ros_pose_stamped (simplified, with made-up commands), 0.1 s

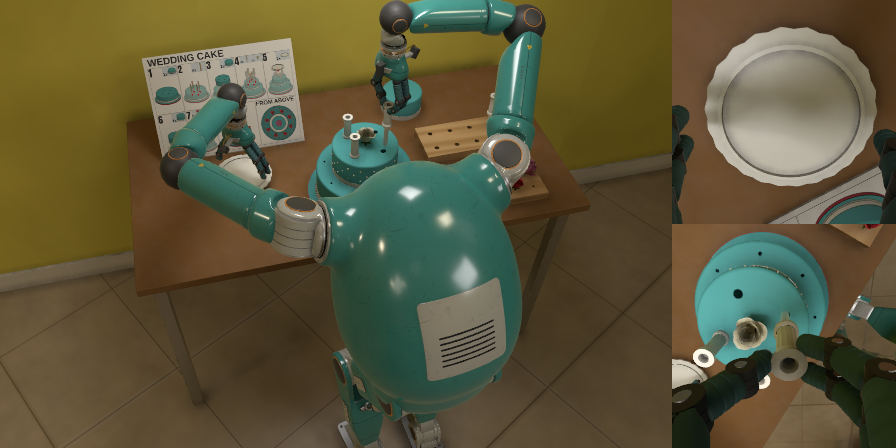R 394 -105 1049, 0 2 -100, -94 -35 -1, 16, tips 0 -16 145, 12 17 147, -12 19 146. L 597 235 785, 0 0 -100, 74 67 0, 126, tips 0 75 146, 12 -75 147, -12 -75 147. Base. Camera -763 486 2104, 61 -24 -76, -37 -93 0
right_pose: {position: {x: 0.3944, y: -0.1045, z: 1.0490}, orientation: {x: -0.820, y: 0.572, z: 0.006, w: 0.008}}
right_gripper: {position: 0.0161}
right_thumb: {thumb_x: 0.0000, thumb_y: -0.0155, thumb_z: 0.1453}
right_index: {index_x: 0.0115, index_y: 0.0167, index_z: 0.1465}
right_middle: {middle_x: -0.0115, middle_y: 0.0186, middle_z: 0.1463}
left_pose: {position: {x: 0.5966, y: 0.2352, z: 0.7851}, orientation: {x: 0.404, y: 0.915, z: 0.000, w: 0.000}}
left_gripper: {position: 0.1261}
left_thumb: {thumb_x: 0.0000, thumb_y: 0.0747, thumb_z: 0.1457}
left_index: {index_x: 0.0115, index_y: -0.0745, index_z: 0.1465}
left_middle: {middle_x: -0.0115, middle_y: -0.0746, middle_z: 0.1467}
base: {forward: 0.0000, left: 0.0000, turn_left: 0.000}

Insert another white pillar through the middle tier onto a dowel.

right_pose: {position: {x: 0.3930, y: -0.0953, z: 1.0460}, orientation: {x: -0.828, y: 0.561, z: 0.008, w: 0.011}}
right_gripper: {position: 0.0011}
right_thumb: {thumb_x: 0.0000, thumb_y: -0.0072, thumb_z: 0.1421}
right_index: {index_x: 0.0115, index_y: 0.0100, index_z: 0.1446}
right_middle: {middle_x: -0.0115, middle_y: 0.0123, middle_z: 0.1438}
left_pose: {position: {x: 0.5964, y: 0.2348, z: 0.7854}, orientation: {x: 0.404, y: 0.915, z: 0.000, w: 0.001}}
left_index: {index_x: 0.0115, index_y: -0.0745, index_z: 0.1466}
left_middle: {middle_x: -0.0115, middle_y: -0.0738, middle_z: 0.1469}
base: {forward: 0.0001, left: 0.0000, turn_left: 0.000}
